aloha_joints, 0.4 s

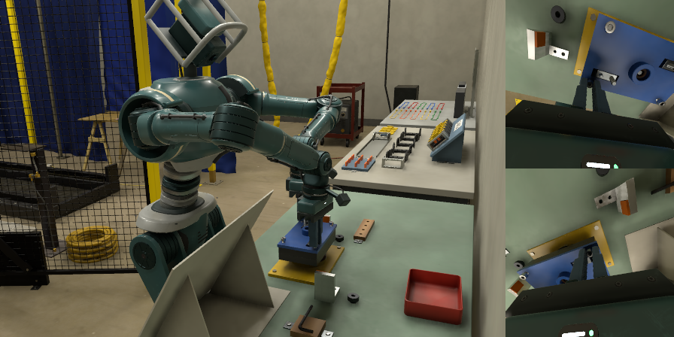R joints 99 23 -118 102 -87 64 -95, 426 -78 927, 0 0 -100, -16 -99 0, 11. L joints 83 30 -102 120 77 -80 95, 337 74 927, 0 0 -100, 7 -100 0, 11. Torso joints 455. Base. Camera 755 -1128 1434, -41 87 -27, 91 42 -3
[1.454, 0.528, -1.784, 2.093, 1.347, -1.389, 1.662, 0.10, 1.721, 0.408, -2.064, 1.778, -1.517, 1.120, -1.660, 0.10, 0.455, 0.000, 0.000, 0.000]

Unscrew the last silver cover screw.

[1.387, 0.541, -1.709, 2.093, 1.314, -1.450, 2.561, 0.00, 1.710, 0.415, -2.043, 1.779, -1.525, 1.137, -2.585, 0.00, 0.455, 0.000, 0.000, 0.000]
